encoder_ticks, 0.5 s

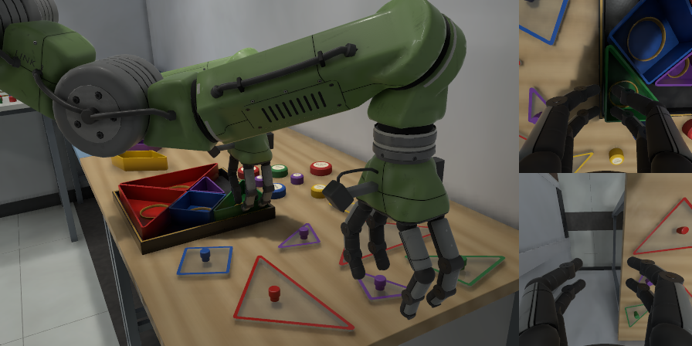R joints 38 -11 58 59 130 135 2, 411 -455 135, 0 0 -100, 0 100 0, 64, tips 18 -40 147, 18 40 147, -18 40 147, -18 -40 147. L joints -31 10 11 80 129 131 72, 446 -4 53, -2 7 -100, 1 100 7, 15, tips 18 16 146, 18 -15 146, -18 -15 146, -18 16 146. Torso joints 806. Base. Camera 89 -788 444, 41 84 -36, 89 -45 -5
2479,1918,2708,2724,3526,3579,2072,64,18,-40,147,18,40,147,-18,40,147,-18,-40,147,1700,2162,2172,2956,3520,3537,2865,15,18,16,146,18,-15,146,-18,-15,146,-18,16,146,806,0,0,2048

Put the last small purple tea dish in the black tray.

2478,1917,2709,2724,3526,3579,2072,65,18,-40,147,18,40,147,-18,40,147,-18,-40,147,1823,2053,2283,3045,3412,3685,2630,16,18,16,146,18,-16,146,-18,-16,146,-18,16,146,806,0,0,2048
